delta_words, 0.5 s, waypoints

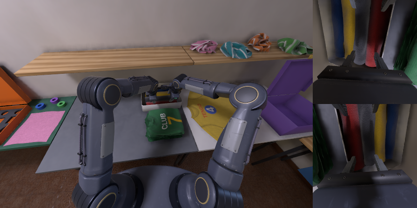R 104 558 577, -15 91 38, -11 -40 91, 56. L -21 560 561, 5 91 40, 11 40 -91, 57. Base. Head 0 48. Camera 654, 0 74 67, 100 0 0

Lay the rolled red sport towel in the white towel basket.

R up 6 near 2 tipaway 2 tipleft 1 L up 6 near 2 tipaway 3 B500500500 E501500
